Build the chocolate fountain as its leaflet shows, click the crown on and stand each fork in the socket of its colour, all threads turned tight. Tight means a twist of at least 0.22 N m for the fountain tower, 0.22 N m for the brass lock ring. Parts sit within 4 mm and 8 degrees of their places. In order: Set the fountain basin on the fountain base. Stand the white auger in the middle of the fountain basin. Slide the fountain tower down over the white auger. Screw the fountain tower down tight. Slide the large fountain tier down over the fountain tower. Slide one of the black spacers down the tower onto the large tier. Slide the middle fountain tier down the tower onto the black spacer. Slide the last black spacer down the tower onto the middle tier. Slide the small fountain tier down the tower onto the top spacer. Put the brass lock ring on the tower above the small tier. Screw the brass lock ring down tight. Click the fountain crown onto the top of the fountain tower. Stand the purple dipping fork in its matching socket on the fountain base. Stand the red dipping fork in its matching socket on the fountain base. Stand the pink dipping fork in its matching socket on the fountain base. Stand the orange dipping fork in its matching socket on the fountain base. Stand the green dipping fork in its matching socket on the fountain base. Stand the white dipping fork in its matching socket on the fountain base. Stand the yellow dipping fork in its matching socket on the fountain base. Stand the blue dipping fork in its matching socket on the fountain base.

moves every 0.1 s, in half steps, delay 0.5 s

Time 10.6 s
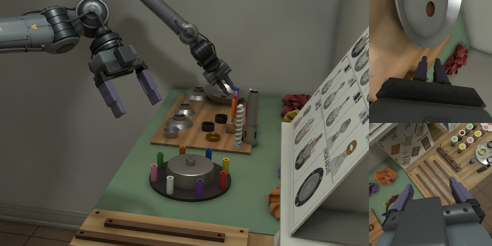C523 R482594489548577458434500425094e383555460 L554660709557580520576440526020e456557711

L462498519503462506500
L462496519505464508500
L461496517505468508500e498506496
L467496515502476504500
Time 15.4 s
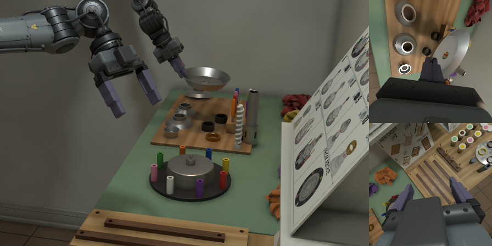C523 R482594489548577458434500425094e383555460 L506631661553584488580446474005e444528729

L513532370494564499500
L521538376494556499500e568582406
L524544382496548498500
L528546399496534498500
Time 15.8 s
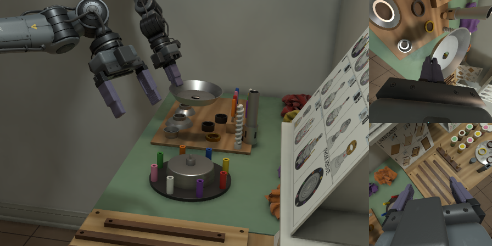C523 R482594489548577458434500425094e383554460 L502632635539583460556444439005e445541725

L527544419496520498500
L520540450498508500500
L512534475500502500500
L505532492
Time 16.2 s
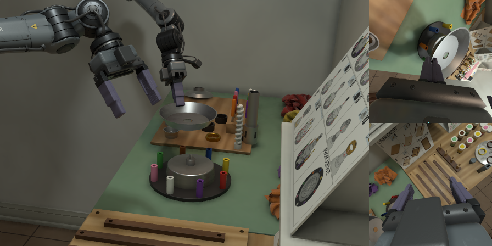C523 R482594489548577458434500425094e383554460 L505641602512581442517441421005e461565701

L502530498
L500518500
hold
hold
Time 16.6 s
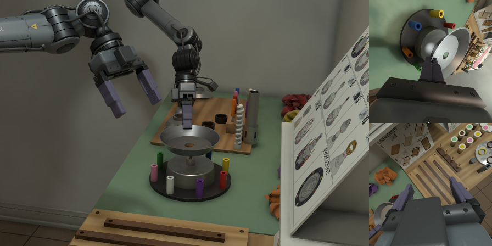C523 R482594489548577458434500425094e383554460 L510651587504580440506440420005e468572687

hold
hold
L502500502
L502504504496500500500
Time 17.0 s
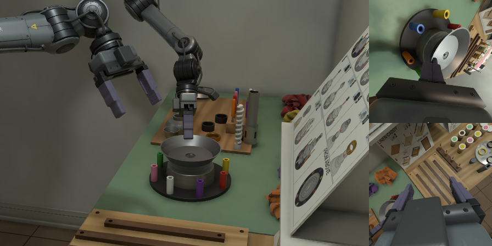C523 R482594489548577458434500425094e383554460 L511657586504580440506440420005e468573685

L502506504
L502508502
L502510498500500498500
L500510500
L498506500
hold
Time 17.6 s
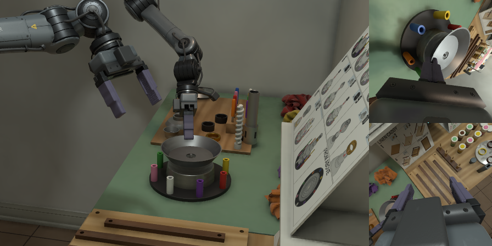C523 R482594489548577458434500425094e383554460 L511657587504580440506440420005e467573685

L500498498498500500500
hold
hold
L502506500
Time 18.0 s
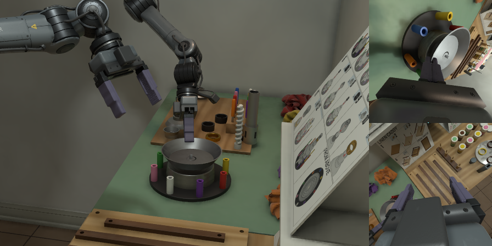C523 R482594489548577458434500425094e383554460 L511660587505580440506440420005e467574684

L502512500
L500512500
L500510500
hold
hold
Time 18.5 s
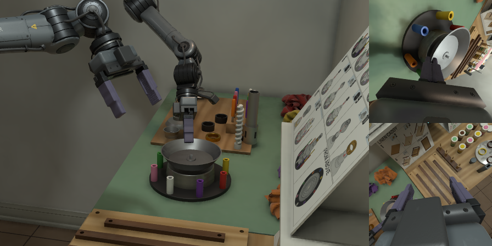C523 R482594489548577458434500425094e383554460 L511660587504580440506440420005e467574683

hold
hold
L500500500500500500517
hold
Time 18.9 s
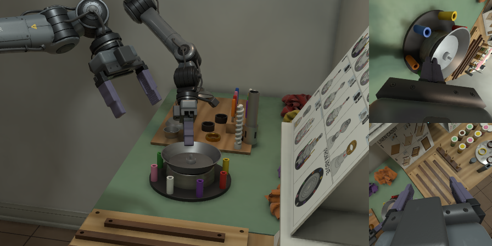C523 R482594489548577458434500425094e383554460 L511663587504580440506440420005e467575682

hold
hold
hold
L500500502
hold
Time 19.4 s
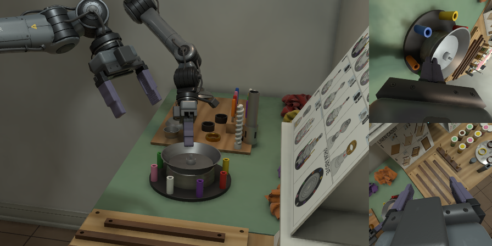C523 R482594489548577458434500425094e383554460 L511663587504580440506440420005e467575682

hold
hold
L499484512
L500466524500502500500
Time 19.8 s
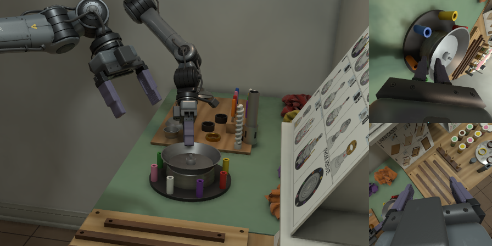C523 R482594489548577458434500425094e383554460 L511663587504580440506440420022e467575682

L505456532504512496500
L513450531509526491500
L523446532515542487500
L533446533519554484505
L539450533523558482500
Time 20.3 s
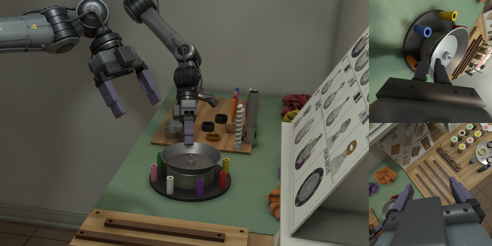C523 R482594489548577458434500425094e383554460 L511660589504580440506440420022e467573686

L539456531523560482515
L539462529523562482500
L543466528523562482510
L547468530523562482500
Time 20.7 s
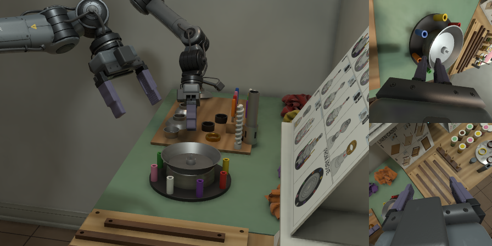C523 R482594489548577458434500425094e383554460 L514650595499584445486446417022e473567689

L551470530523562482500
L555474531523560482500e555436461
L561478533523560482500e553426463
L574482538522556480500e543434462
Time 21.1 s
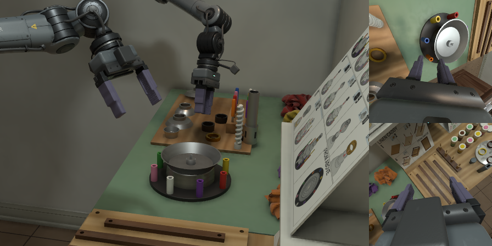C523 R482594489548577458434500425094e383554460 L522640602490592463443464426037e487556685

L574490538519550482503
L559498531513532491500
L540504519506514496500
L521504508
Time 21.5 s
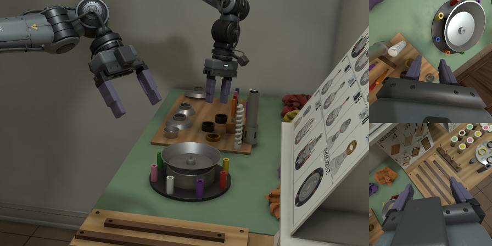C523 R482594489548577458434500425094e383554460 L533634609491598483411484457044e498545676

hold
hold
hold
hold
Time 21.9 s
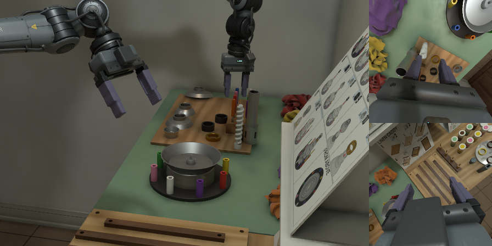C523 R482594489548577458434500425094e383555460 L550631617499600499400499492044e506534668

L504514500
L510528501
L508538501
L506544499
L502546500
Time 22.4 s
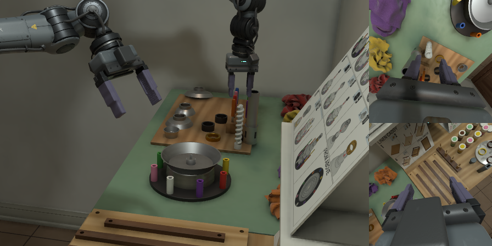C523 R482594489548577458434500425094e383555460 L551632618500600499400500493047e506534668

L500542500
L500534500
L500524500
L500512500
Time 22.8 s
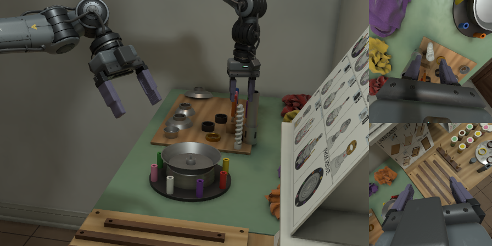C523 R482594489548577458434500425094e383555460 L553638618500600499400500492047e505538664

hold
hold
L500500500500500500460
L500500500500500500460
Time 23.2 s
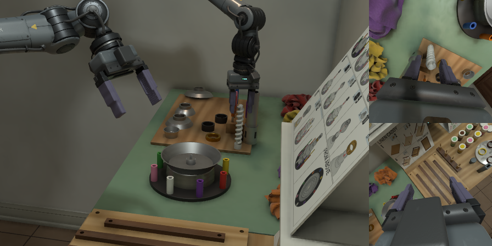C523 R482594489548577458434500425094e383555460 L553647618500600499400500492047e504542660

L500500500500500500460
hold
L500500500500500500468
hold
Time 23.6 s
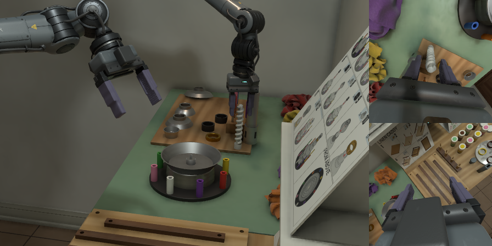C523 R482594489548577458434500425094e383555460 L553648618500600499400500492047e504542660

hold
hold
L500482500
L500464500
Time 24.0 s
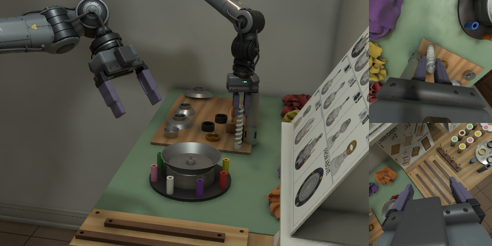C523 R482594489548577458434500425094e383555460 L553648618500600499400500493023e504542660

L500456498500502500500
L493456491500504500500
L480458474500506500500
L464460457500512502500
L448462436500520502500
L437464421500526500500
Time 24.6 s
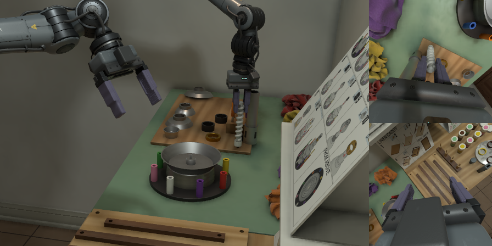C523 R482594489548577458434500425094e383555460 L553643618500600499400500493022e505539663

L430468412500530500500e515476461
L428472410502532500500e518462448
L428474412502532500500e515470439
L428478412500530502500e507484437
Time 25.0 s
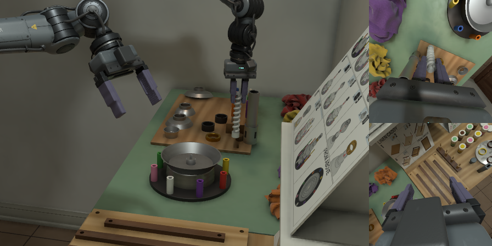C523 R482594489548577458434500425094e383555460 L547634611500600499400500500022e506536664

L430484414500526502500e504480431
L435490421500522500500e502482430
L449500438500514500500
L462508455500508502500
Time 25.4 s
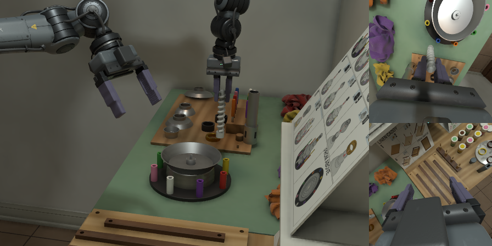C523 R482594489548577458434500425094e383555460 L531626591501600500403501524022e509530653

L480516476
L493518491
L500512498
hold
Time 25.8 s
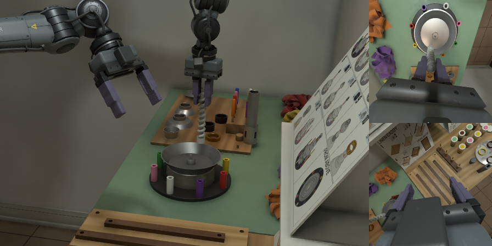C523 R482594489548577458434500425094e383555460 L518624575500600500408500540022e510527642

hold
hold
hold
L500502500
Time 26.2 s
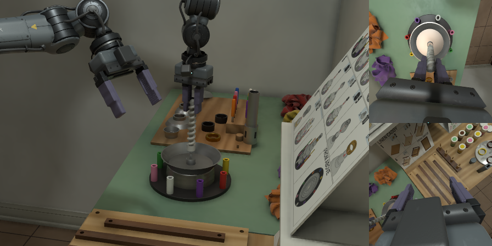C523 R482594489548577458434500425094e383555460 L512627568499600500410499544022e508529635

L500506498
L502508498
L502508498
L500508498
L500508500
L500508500
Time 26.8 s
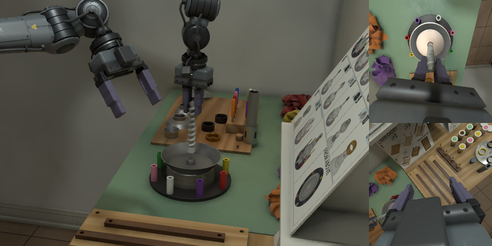C523 R482594489548577458434500425094e383555460 L513628568500600500410500543022e508530635

L500508500
L500506500500500498500
hold
hold
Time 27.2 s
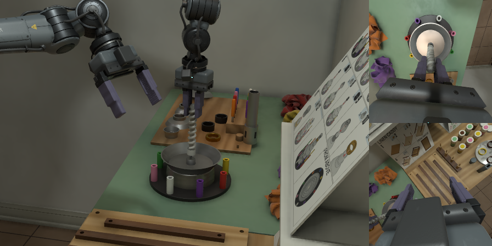C523 R482594489548577458434500425094e383555460 L513630568500600500410500544022e508531634

L502508502
L502514502
L500510500
hold
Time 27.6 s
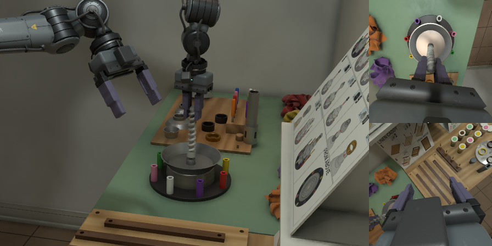C523 R482594489548577458434500425094e383555460 L513631568500600500410500544022e508531634

hold
hold
L502500502500500500517
hold
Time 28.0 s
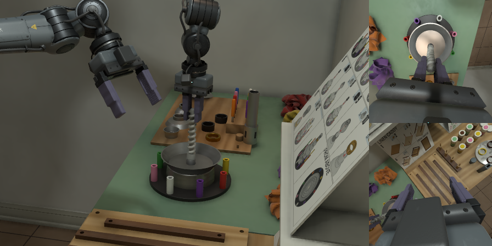C523 R482594489548577458434500425094e383555460 L513633568500600499410500544022e507532634

hold
hold
hold
hold
hold
